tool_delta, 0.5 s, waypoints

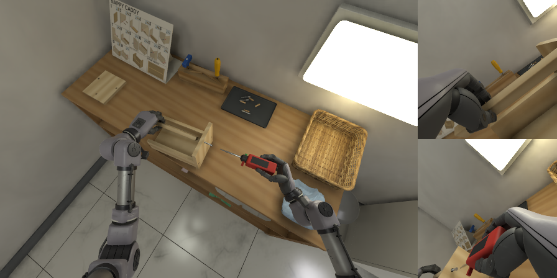R 197 663 194, -92 3 40, 40 1 92, 35, tips 15 20 124, 23 71 126, 5 71 125, -13 71 121, -32 65 109. L -201 668 367, 22 88 43, -41 48 -78, 8, tips 15 -35 124, 21 -58 125, 5 -58 125, -12 -57 121, -30 -56 109. Base. Head 0 66. Camera 1608, 0 91 41, 100 0 0

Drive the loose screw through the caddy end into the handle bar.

R501502508500500500485t507548478i498473491m500484495r500492498l500500500 L507502507499500498492t507457475i497531482m500509496r500505498l500501500 B500500500
